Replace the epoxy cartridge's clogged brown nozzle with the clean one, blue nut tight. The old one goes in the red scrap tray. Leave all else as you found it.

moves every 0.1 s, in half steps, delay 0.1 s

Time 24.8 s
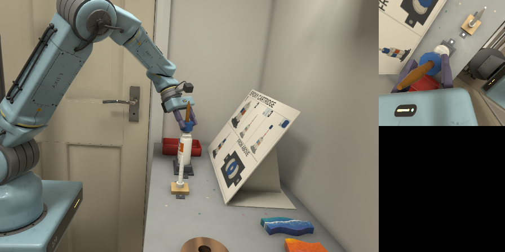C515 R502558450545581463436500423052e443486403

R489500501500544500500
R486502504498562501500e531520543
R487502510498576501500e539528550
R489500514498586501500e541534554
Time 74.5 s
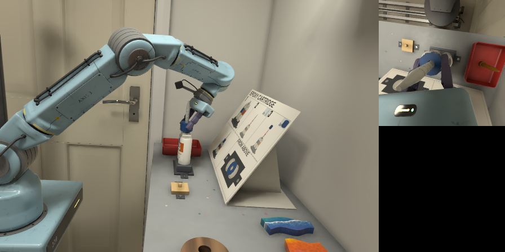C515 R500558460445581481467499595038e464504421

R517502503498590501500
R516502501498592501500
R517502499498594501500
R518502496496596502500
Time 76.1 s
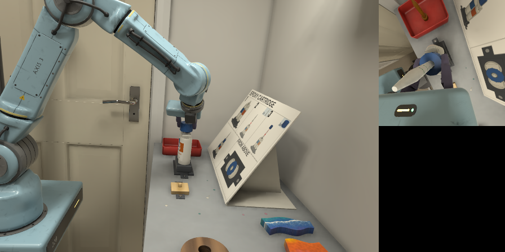C515 R508558457510580559599499484038e433480410

hold
hold
hold
hold
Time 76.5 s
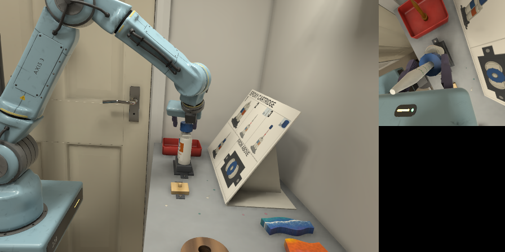C515 R509558457510581558599500483052e433480410

R502500499
R504500498500496500500
R505500502500484500500
R505500506500468500500
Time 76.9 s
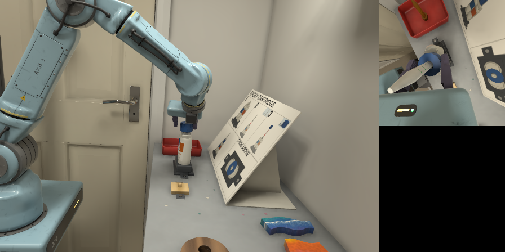C515 R509558457508581558599500486052e434481410

R502500510500448500500
R497500512500430500500
R492500517500420500500
R488500517500412500500
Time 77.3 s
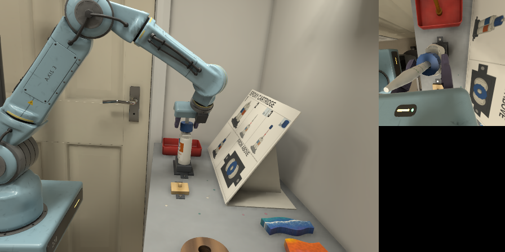C515 R509558459483581556596500529052e443486410

R484502514501410502500
R483502510501410502500
R479500508500410500500
R478500506500410500500
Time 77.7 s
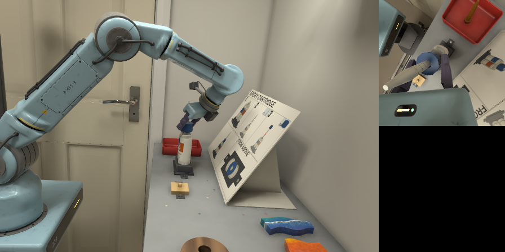C515 R506558461452581533557500582052e457496412

R480500500500410500500
R481502498501408502500
R480500494501408502500
R481500491500408500500
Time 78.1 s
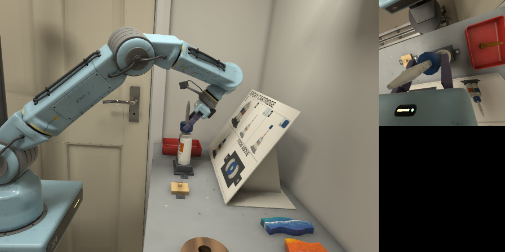C515 R502558461441581496493500600052e465503418

R482500489500408500500
R484500485500408500500
R488500484500408500500
R492500482499408498500e466470503
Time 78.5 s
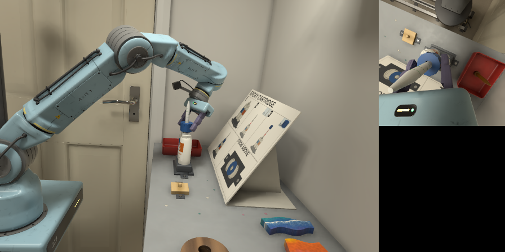C515 R498558458457581460431499573052e462502425

R495500480499408498500e464466490
R499498478500410500500e460462481
R502498481500410500500e457460474
R505500482500412500500e457460465
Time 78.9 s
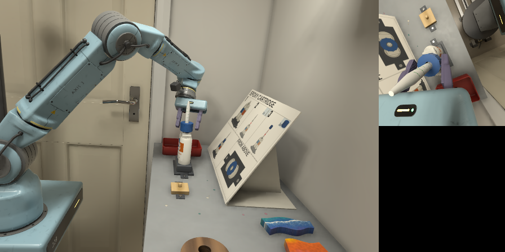C515 R497558454493581442401500511052e454495423

R509500482502412499500e455460455
R512500483502410499500e450460450
R514500487502410499500e449464447
R515500491502412499500e447466443
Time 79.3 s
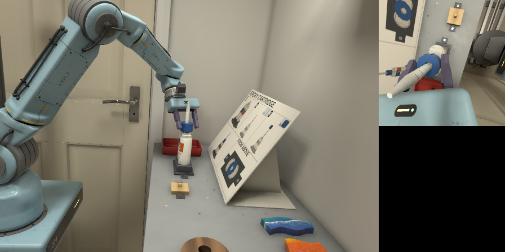C515 R500559450532581450416500446052e444487415

R516500492503414501500e450472444
R518500496503418501500e453476447
R515498500502434499500e466484456
R512498503502450499500e480492467
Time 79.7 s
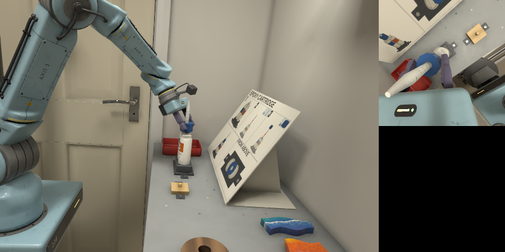C515 R503559449555581479464500407052e433480403

R509500505503470501500
R504500505500486500460
R502500504500496500460
R501500502500498500460
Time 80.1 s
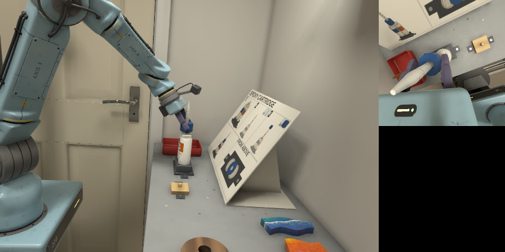C515 R504558450558581490483500401047e431479398

R502500499502500499460
hold
hold
hold
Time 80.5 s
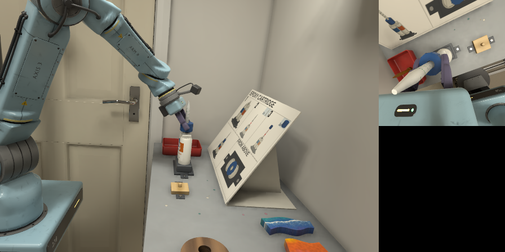C515 R505558450558581490484500401038e431479398

hold
R499500498500512500500
R497500499500524500500
R495500498500544500500
R490500498500564500500
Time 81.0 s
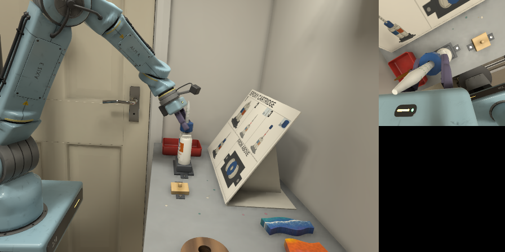C515 R504558450557581485476500403038e432480400

R489500501500582500500
R488500503500592500500e557532555
R489500505500596500500e560538553
R490500507500598500500e557540555
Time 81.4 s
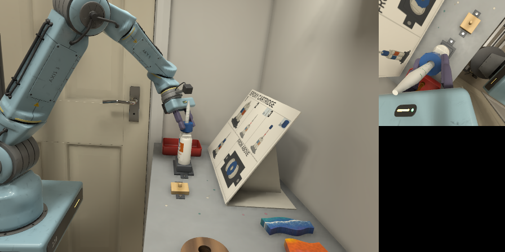C515 R501558451540581457427500432038e440484411

R492500511499598498500e553542552
R494500511499596498500
R497500512499596498500
R500500513497596499500
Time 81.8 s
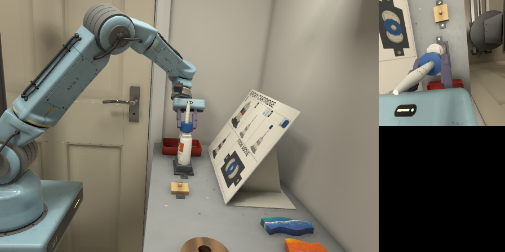C515 R499558454501581442400500498038e451493422

R501500513497596499500e544542515
R504500514497596499500
R508500512497598499500
R510500511498596501500
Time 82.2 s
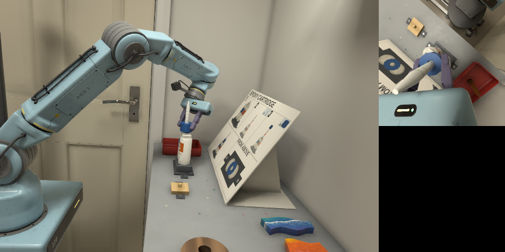C515 R498559457462581456424500565038e460501425

R511500510498594501500
R512500507497592499500
R514502507498592501500
R515502504498592501500
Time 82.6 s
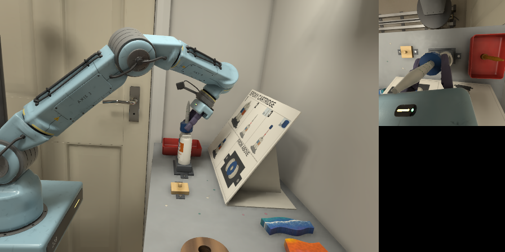C515 R501559460442581491484499599038e464504419

R516502501498592501500
R517502499498594501500e463462462
R516502497498598501500
R514502493498596501500
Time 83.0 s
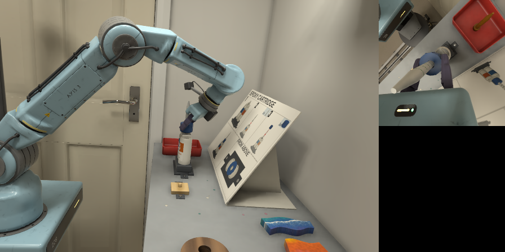C515 R504559461450581531552499586038e459497411

R514502491496594502500
R513502490497594504500
R510502489499588503500
R507502488499578503500
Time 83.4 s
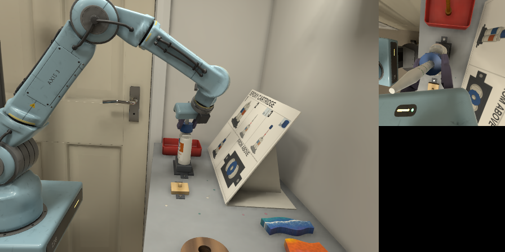C515 R507559459483581557595499530038e445487408

R505502491499558503500
R502502495497536504500
R501502497497518504500
R500502500499508503500
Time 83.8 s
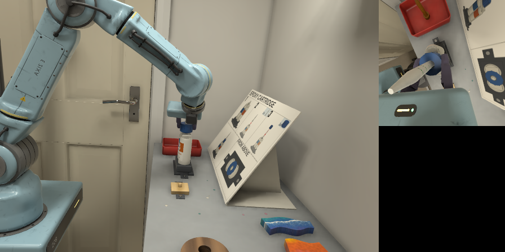C515 R508559457508580559599499487038e434481409

hold
hold
R500502500499500503514
hold
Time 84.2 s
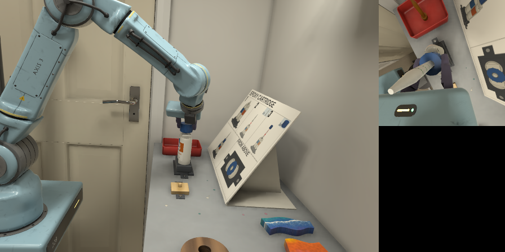C515 R508559457511580558599499483038e433481410

hold
hold
R501500502
R503500501500498500500
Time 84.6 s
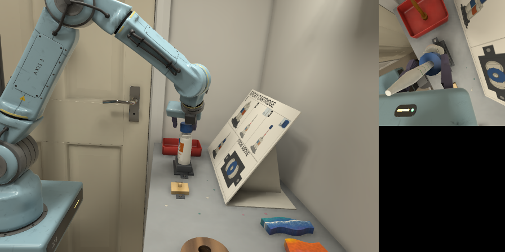C515 R509559457510581558599500483052e433481410

R504500500500490500500
R505500502500476500500
R502500510500460500500
R500500513500440500500
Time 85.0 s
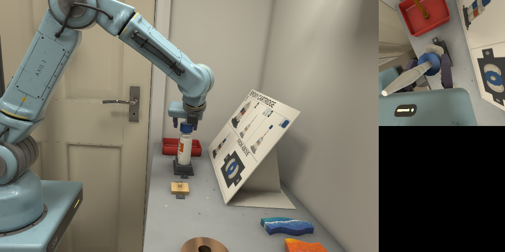C515 R509559457505581559600500492052e436482409

R494500516500424500500
R492500515500414500500
R486500513500410500500
R483502510501410502500
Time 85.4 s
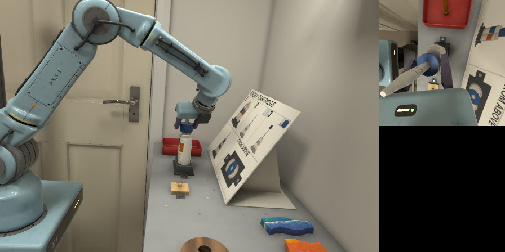C515 R508559460474581552590500544052e449489409

R480502509501410502500
R481500507500410500500
R479500503500408500500
R480500500500408500500
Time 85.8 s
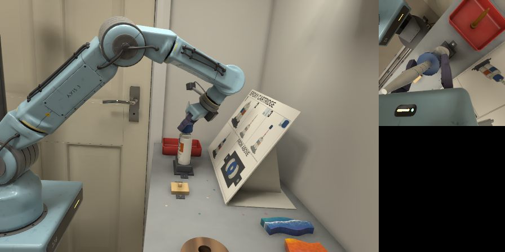C515 R504559462447581524542500591052e461500413

R480500496500408500500
R480500494500408500500
R482500489500408500500
R484502485498408501500
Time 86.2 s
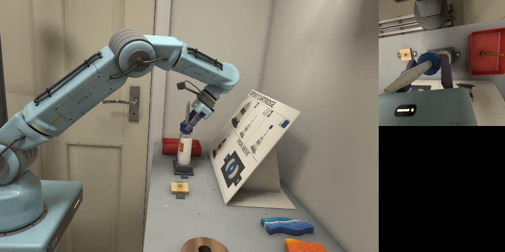C515 R500559461444581486476500597052e465504421

R486500484498410501500
R490500483500408500500e471472509
R493498481500408500500e467466496
R497500479500410500500e463464486
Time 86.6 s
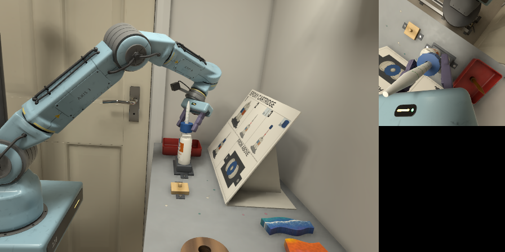C515 R497559458465581453419500559052e460500425

R500500482500410500500e459462479
R504498480500410500500e457460469
R507498481502410499500
R510500484502412499500
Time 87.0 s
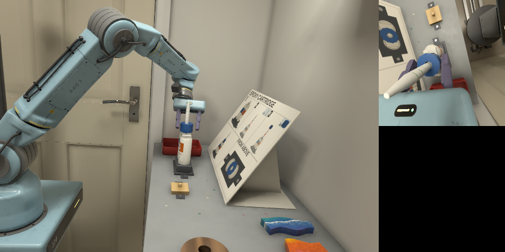C515 R498559453503581441400499495052e451492421

R513500485502412499500
R516500488502410499500e451466441
R515500491502412499500e452470439
R517500494502416499500e453476442
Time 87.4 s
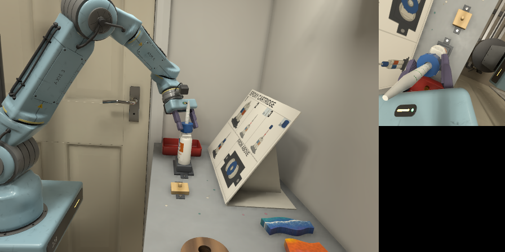C515 R500559450540581456426500433052e440484410

R515500500503424501500
R514500502503442501500
R511500504502460499500
R507498506502478499500
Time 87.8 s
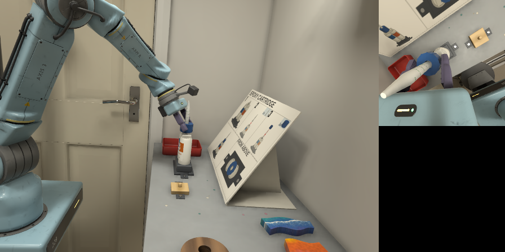C515 R504559449556581484473500404052e432480400

R504500505500492500460
R503500501500498500460
R500500500501500502460
R500500500501502502461
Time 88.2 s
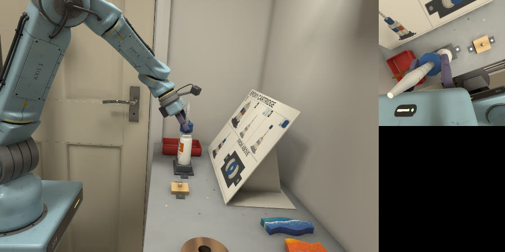C515 R505559450558581490484500401039e431480398

hold
R500500500500500500500
hold
hold
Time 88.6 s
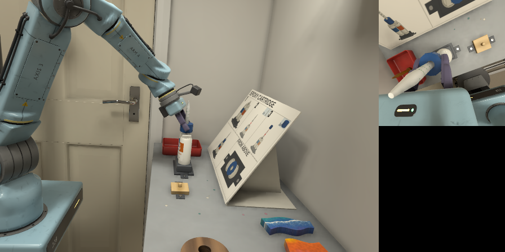C515 R505559450558581490484500401038e432480398

R499500498500510500500
R496500497500524500500
R493500499500544500500
R490500498500564500500
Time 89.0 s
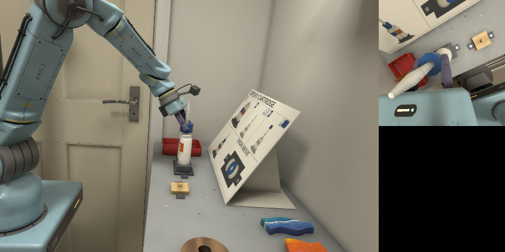C515 R504559450556581483471500404038e432480400

R489500501500580500500e545522550
R488500503500590500500e556530553
R487500506499594498500e556536558
R488500508499596498500e553538557
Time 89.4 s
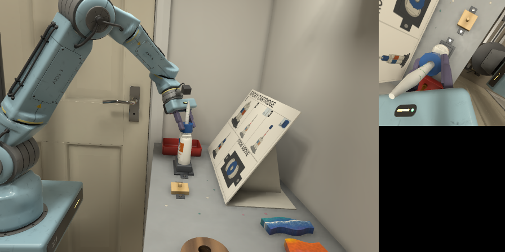C515 R501559451536581454421500438038e441484410

R492500511497598499500e552542555
R494500511497596499500e549542548
R497500512497594499500e545542539
R498500514497596499500e544542528
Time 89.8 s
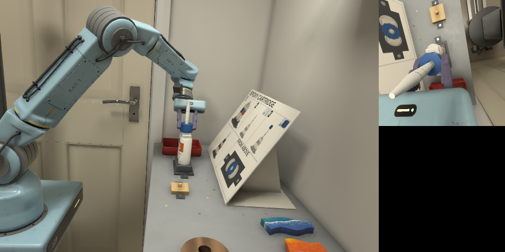C515 R498559454497581442400500506038e452493421

R502500514497596499500
R504500514498596501500
R507500514498596501500
R510500513498594501500
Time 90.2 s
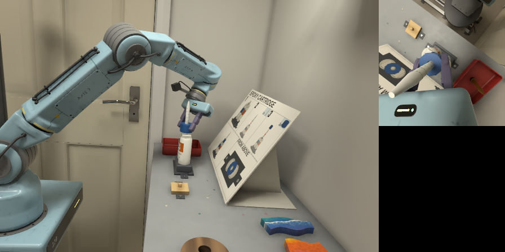C515 R499559458459581459429500571038e460501425

R511500510498592501500e525516464
R513500509498592501500e515506457
R514500507498592501500
R515502504498590501500
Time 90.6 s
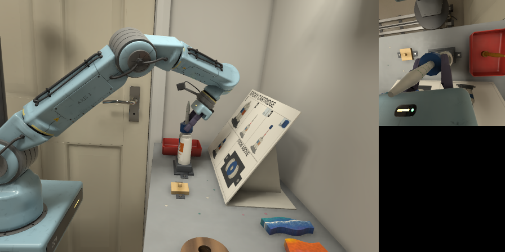C515 R501559460442581495491499600038e465504418

R516502501498594501500
R517502499498594501500
R516502497498590501500
R514502496498586501500
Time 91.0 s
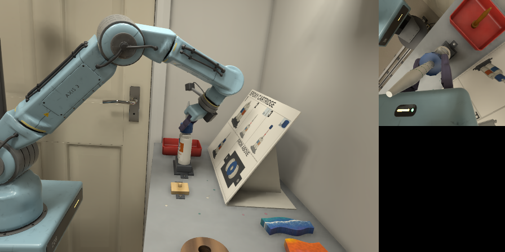C515 R505559461452581534557499582038e460498410

R511502495498574501500
R508502494498562501500
R506500495499548503500
R505500496499536503500
